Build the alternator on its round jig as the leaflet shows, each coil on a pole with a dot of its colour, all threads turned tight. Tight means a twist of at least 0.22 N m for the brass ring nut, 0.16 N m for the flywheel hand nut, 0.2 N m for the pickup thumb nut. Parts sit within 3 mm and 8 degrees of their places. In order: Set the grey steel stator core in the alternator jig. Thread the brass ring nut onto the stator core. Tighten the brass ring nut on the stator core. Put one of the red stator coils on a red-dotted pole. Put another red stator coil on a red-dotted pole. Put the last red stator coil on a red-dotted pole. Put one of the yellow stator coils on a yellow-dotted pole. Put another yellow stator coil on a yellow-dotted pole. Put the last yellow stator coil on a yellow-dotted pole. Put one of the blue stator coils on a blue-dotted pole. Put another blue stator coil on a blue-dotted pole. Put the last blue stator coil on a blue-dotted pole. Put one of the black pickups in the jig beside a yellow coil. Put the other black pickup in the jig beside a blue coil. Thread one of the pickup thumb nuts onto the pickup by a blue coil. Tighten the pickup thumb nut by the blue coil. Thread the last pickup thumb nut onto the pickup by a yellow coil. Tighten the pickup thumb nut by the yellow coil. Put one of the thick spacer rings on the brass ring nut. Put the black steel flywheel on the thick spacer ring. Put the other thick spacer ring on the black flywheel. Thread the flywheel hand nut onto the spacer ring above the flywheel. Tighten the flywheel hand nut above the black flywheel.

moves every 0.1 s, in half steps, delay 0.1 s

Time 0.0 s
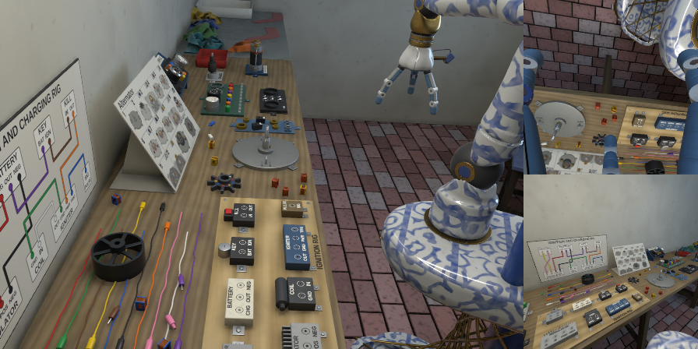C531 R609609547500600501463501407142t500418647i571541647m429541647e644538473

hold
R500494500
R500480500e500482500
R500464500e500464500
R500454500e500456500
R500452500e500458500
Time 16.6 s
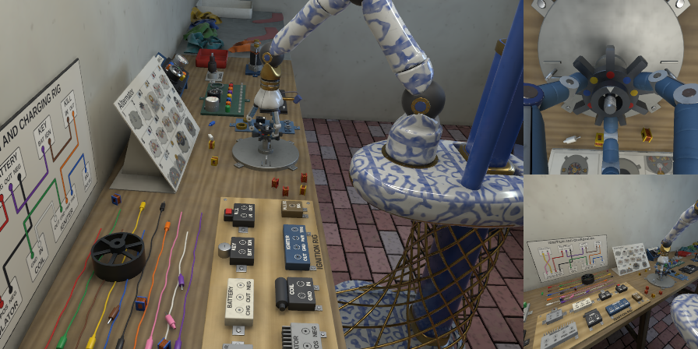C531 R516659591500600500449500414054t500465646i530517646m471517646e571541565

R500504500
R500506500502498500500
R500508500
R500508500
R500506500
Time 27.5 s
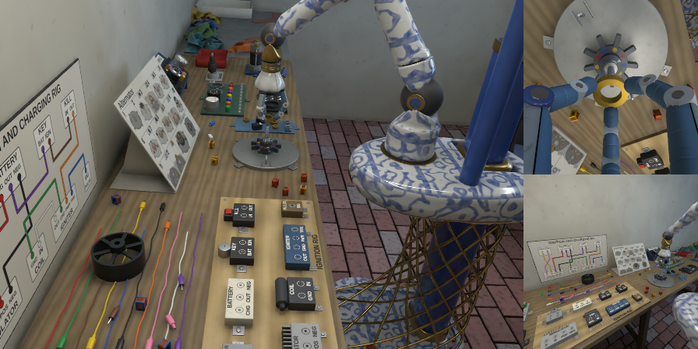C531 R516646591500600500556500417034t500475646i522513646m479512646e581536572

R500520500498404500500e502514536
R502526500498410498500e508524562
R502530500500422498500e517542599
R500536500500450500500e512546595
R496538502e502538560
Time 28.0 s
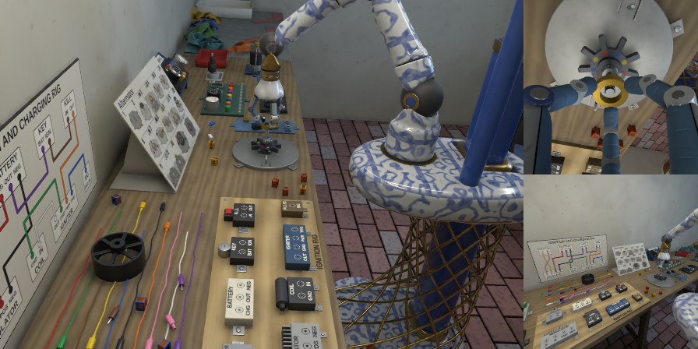C531 R516653591501600500599499487034t500475646i522513646m479512646e582542587

R498526498500498502500e496522524
R500510498
hold
hold
hold
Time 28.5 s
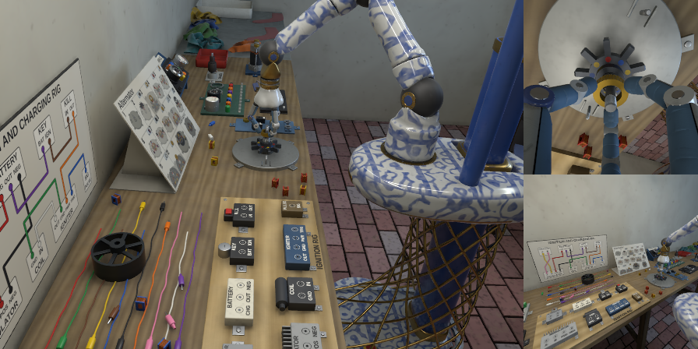C531 R516658591500600500600500494034t500475646i522513646m479512646e582548594

R500502500
R500504500e501508512
R500506498e501510516
R500506498e503510514
R502506500e501508508
R500508500498498500500e498504504
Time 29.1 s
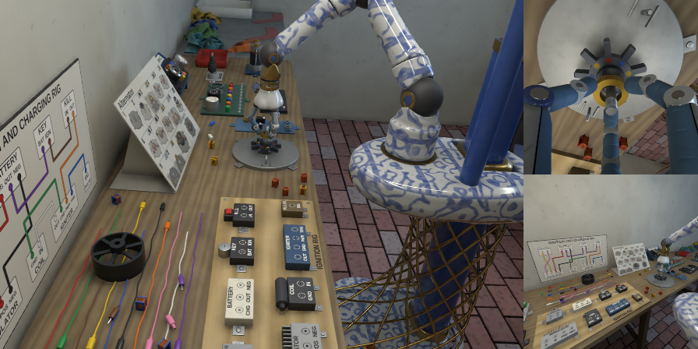C531 R516659591500600500600500494034t500475646i522513646m479512646e582549597

R500508500e496504502
R500508500500500500500e496504502
R500508500
R500508500
hold
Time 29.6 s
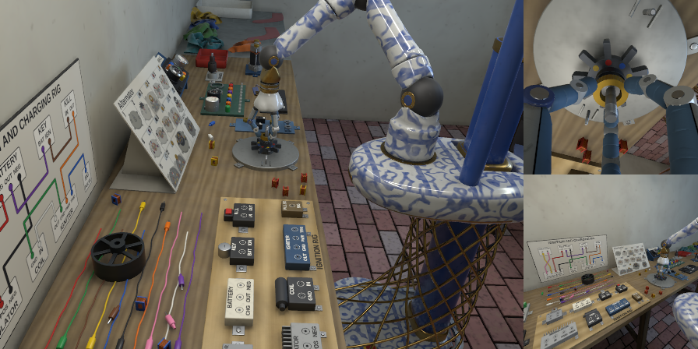C531 R516662591500600499600500495034t500475646i522513646m479512646e581551598

hold
R500500500500518500500
R500502500500538500500t500512495i483491492m516490492
R500500500500556500500t500513495m516489492
R500500500500572500500i482491492
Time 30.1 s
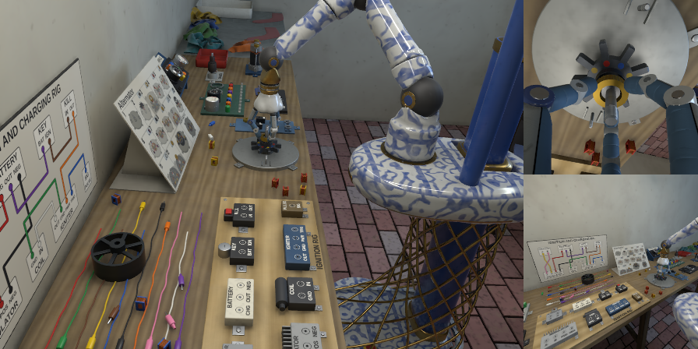C531 R516662591500600499598500481034t500475646i522512646m479513646e581550597

R500500500500590500500
R502500500502604500500
R502502500502608500500
R500500500500610500500
R500500500500610500500
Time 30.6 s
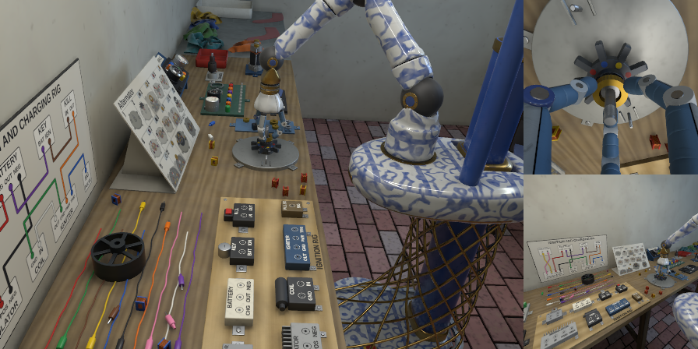C531 R516663591499600500552500415033t500475646i521512646m479512646e578546589

R500500500500608500500
R502500500500610500500
R502500500500610500500
R502502500500610498500
R502500500500608498500
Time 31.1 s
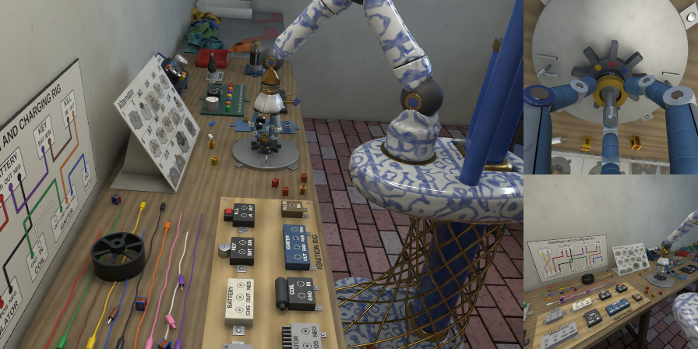C531 R516663591499600499454499411033t500475646i521512646m478512646e575543580

R502500500500608500500
R502500500500608500500i484491492m518490491
R502500500500608498500
R502502500500610498500
R502502498500610500500
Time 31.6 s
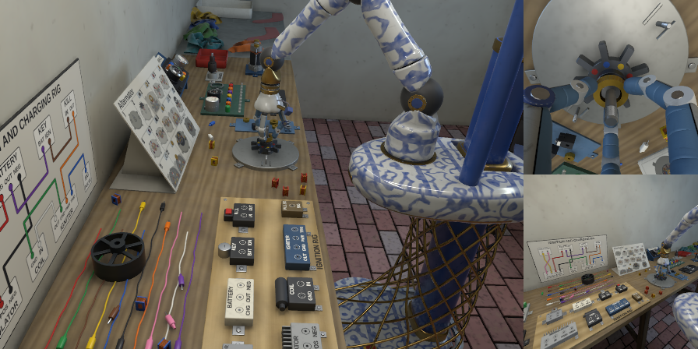C531 R516663591499600499400499492033t500475646i521513646m479513646e571542572

R502500498500608500500
R500500500500608498500
R500502498500608498500
R500502498500610500500
R500500500500610500500
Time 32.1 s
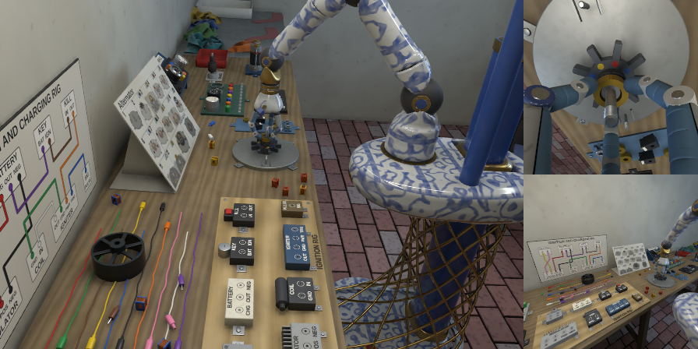C531 R516663591500600499440500580033t500475646i522512646m479513646e568542564

R500500500500608500500
R500502498500608498500
R500502498500610498500
R500502500500610500500i482492492m516488492
R500500500500608500500
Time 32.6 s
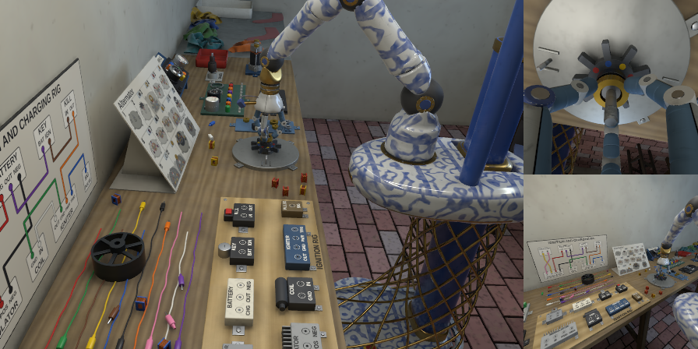C531 R516663591500600499537501593033t500475646i522512646m479513646e564544556

R500500500500608498500
R500502500500610498500
R500502500500610500500e488510475
R500502500500608500500
R500502500500610498500
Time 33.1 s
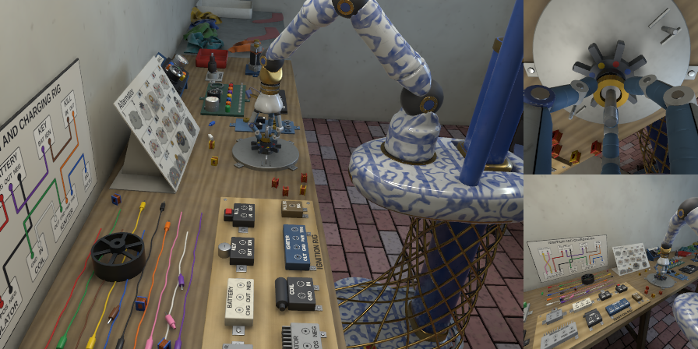C531 R516663591499600499598501518033t500475646i521513646m479512646e561546548

R500502500500610498500
R500502500500602500500
R500502500500564500500
hold
hold
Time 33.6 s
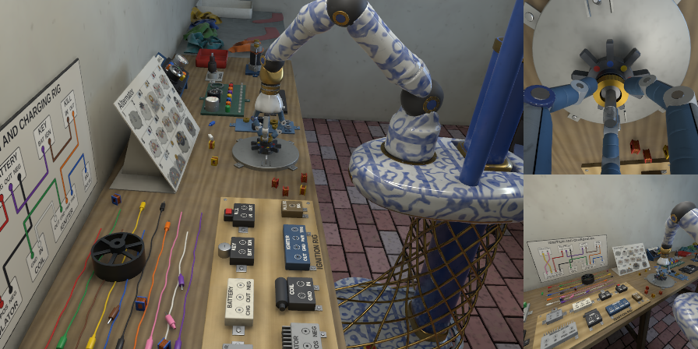C531 R516663591499600500576501435033t500475646i521513646m479512646e558550541

hold
R500502500500502498500t500506498i491496497m509495497
R500502500500498498500t500501500i499500500m501500500
R500502500500456500500t500499500i501500500m499500500
R502502500500410500500t500498500i501501500m499500500
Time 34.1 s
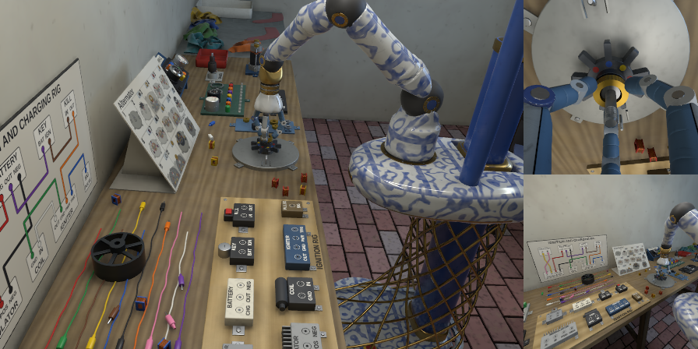C531 R516663591500600500577500437035t500474646i522514646m478513647e557550541

R502502500500386500500t500498500i501500500m499501500
R500500500500382500500t500498500i502501500m499502500
R500498500500382500500t500498500i503501500m498502500
R500498500500382502500m497502500
R500500500500384502500t500499500
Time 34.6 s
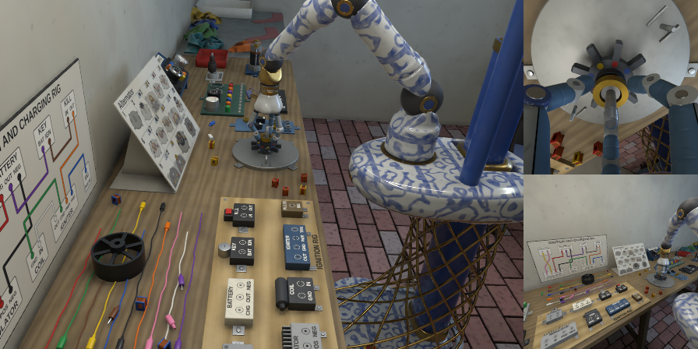C531 R516663591500600500594500535042t500471646i525515646m475515647e561546549

R500500500498384500500t500499500m498501500
R500500500498384500500t500499500i501501500
R500498500500384500500t500499500
R502498500500384500500t500499500
R500500500500382500500i501500500
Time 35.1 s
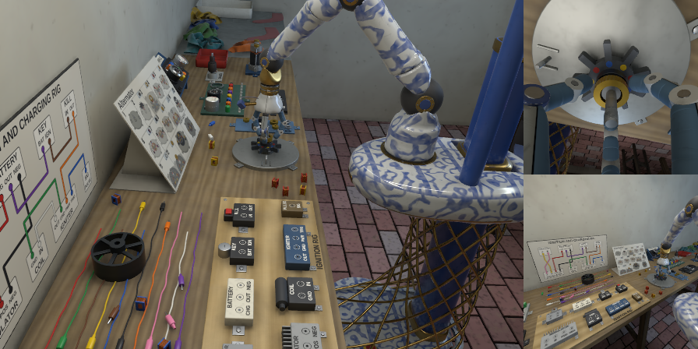C531 R516663591500600500513500599046t500469646i526516646m473516647e565544557

R500500502498382500500
R500500500498382500500
R500500500500384500500
R500500500500384500500
R500500500498384500500
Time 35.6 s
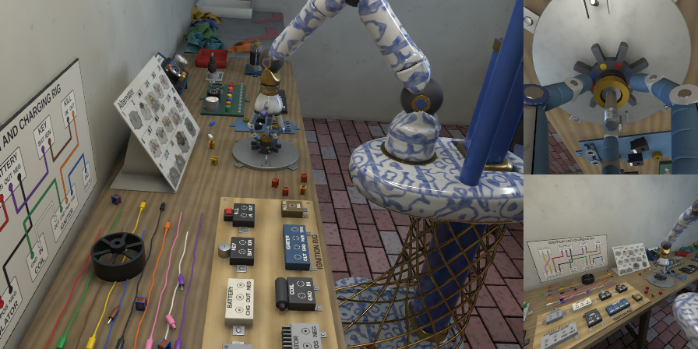C531 R516663591500600500418500557046t500469646i527516646m473516647e568542566

R500500500498384500500
R500500500500384500500
R500500500500384498500
R500500500500382498500e515506539
R500500500498382500500
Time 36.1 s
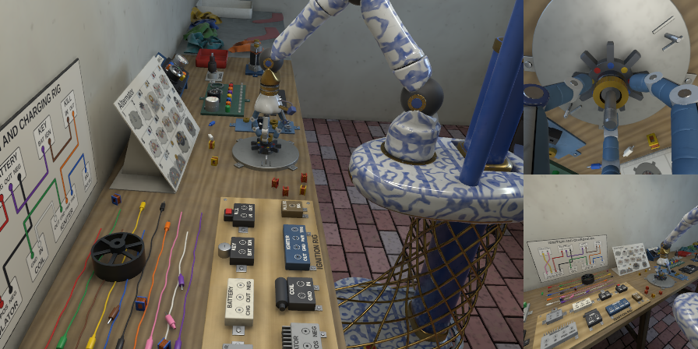C531 R516663591500600500411500454046t500469646i527516646m473516647e571543574

R502500500498384500500
R502500500498384500500
R500502500500384500500
R500500500500384500500
R500500498500384500500
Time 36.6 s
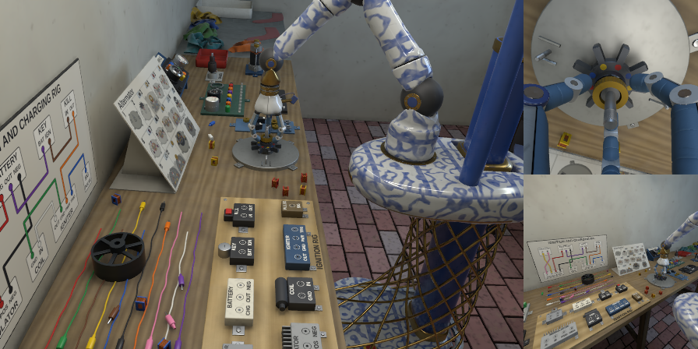C531 R516663591500600500500500400046t500469646i527516646m473516647e575545584

R500500500498384498500
R500500500498382498500
R500502500498382500500
R500500500498384500500
R500500500500392500500
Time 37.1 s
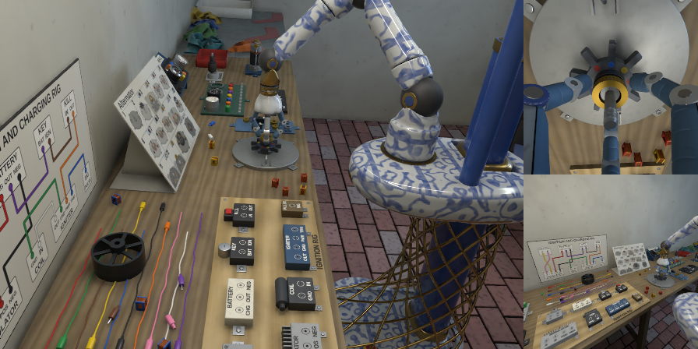C531 R516664591500600500589500454046t500469646i527516646m473516647e579549593

R500500500500432500500
R500500500500474500500
hold
hold
R500500500498502502500t500502500i498499500m503498500
R502500500498504502500t500508500i493496500m505497500
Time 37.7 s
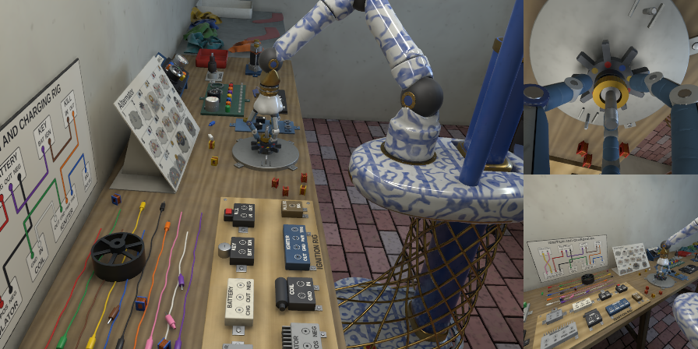C531 R516663591500600500600500493046t500469646i527516646m473516647e580551597

R502500500498508500500t500507500i492495500
R500500500498510500500i496498500m505497500
R500500500500514500500t500501500i499500500m502498500
R500500500500518500500t500506498i493496497m507496497
R500500500500528500500t500511496i487493494m512493494
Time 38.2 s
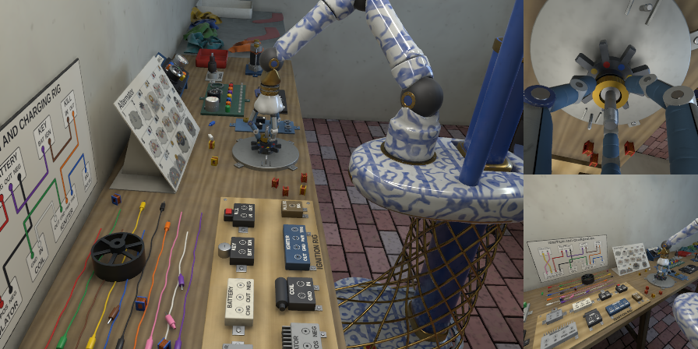C531 R516663591499600499599501486036t500473647i523513647m478513647e581551597

R500500500500540500500i486492494
R500498500500558500500t500510496
R500498500500578500500
R500498500500594500500
R502498500500602498500t500511495i485492493m512492494
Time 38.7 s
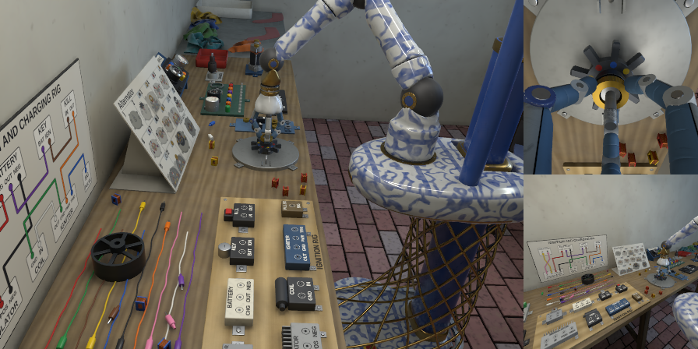C531 R516664591499600499582500443033t500475647i522512646m479513646e579549593

R502498500500606498500t500513495i484491492m514491493
R502498500500606498500t500515494i482490491m516490492
R502498500500608500500i483490492
R502498500500608500500
R502498500500608498500t500514494
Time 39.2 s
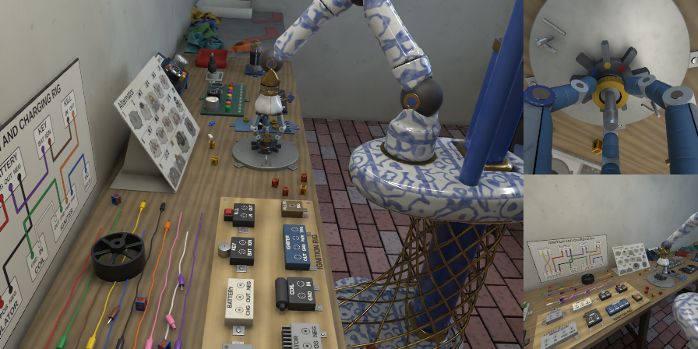C531 R516664591499600499500499400033t500475646i521512646m479512646e576545585

R502498500500606498500
R502498500500608498500
R502498500500606498500
R502498500500606498500
R502498500500606500500
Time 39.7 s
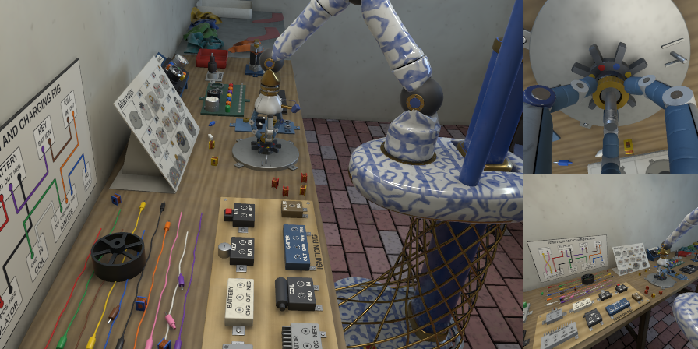C531 R516664591499600499416499446033t500475646i521513646m479512646e572543576

R502498500500608500500
R502498500500606498500
R502498498500606498500
R502498498500606498500
R502498498500608498500
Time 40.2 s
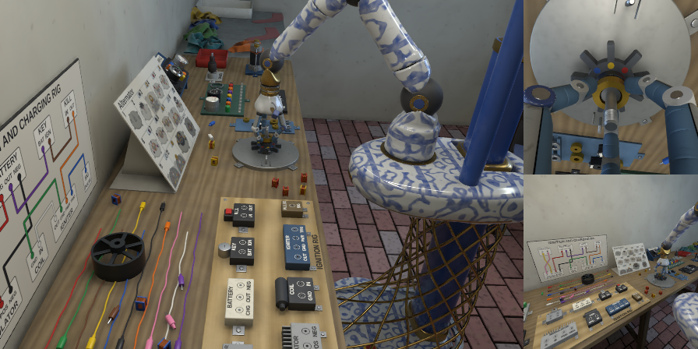C531 R516664591499600499408500540033t500475646i521512646m479513646e569543568

R500498498500608500500
R502498500500608500500
R502498500498608500500
R500498498498606498500i482489491m516490492
R500498498500606498500
